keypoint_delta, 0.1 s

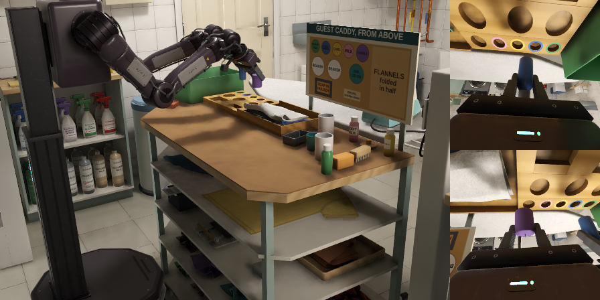R 115 376 1882, 52 77 38, -60 0 80, 39. L 63 372 2049, 56 77 30, -47 0 88, 30. Base. Camera 528, -1 34 94, 100 4 0

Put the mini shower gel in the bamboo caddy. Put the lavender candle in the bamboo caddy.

R504504505497500503503500496 L502506505502500495498500503 B500500500
